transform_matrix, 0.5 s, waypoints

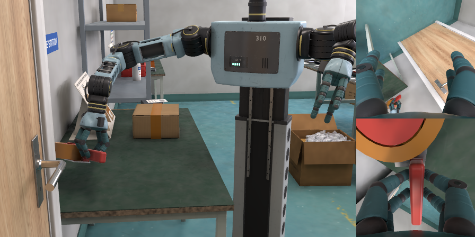R 525 -406 886, 30 -3 -95, -84 47 -28, 15, tips 19 -14 131, 19 17 130, -19 17 130, -19 -14 130. L 471 292 1085, 52 -18 -84, 85 21 48, 112, tips 18 66 131, 19 -66 131, -19 -66 131, -19 66 131. Base. Camera 1566 399 1328, -88 -41 -25, -42 91 -1
right matrix: -0.456 -0.838 0.300 0.525 -0.882 0.470 -0.028 -0.406 -0.118 -0.278 -0.953 0.886; gripper: 0.015; thumb: 0.019 -0.014 0.131; index: 0.019 0.017 0.130; middle: -0.019 0.017 0.130; ring: -0.019 -0.014 0.130
left matrix: -0.084 0.853 0.516 0.471 0.962 0.205 -0.182 0.292 -0.261 0.481 -0.837 1.085; gripper: 0.112; thumb: 0.018 0.066 0.131; index: 0.019 -0.066 0.131; middle: -0.019 -0.066 0.131; ring: -0.019 0.066 0.131
base: 0.000 0.000 0.000

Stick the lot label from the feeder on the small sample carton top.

right matrix: -0.756 -0.655 0.003 0.494 -0.655 0.756 -0.010 -0.508 0.004 -0.009 -1.000 0.814; gripper: 0.000; thumb: 0.019 0.013 0.117; index: 0.018 -0.026 0.097; middle: -0.019 -0.027 0.097; ring: -0.019 0.027 0.099
left matrix: -0.084 0.853 0.516 0.471 0.961 0.206 -0.183 0.292 -0.262 0.480 -0.837 1.086; index: 0.019 -0.067 0.131
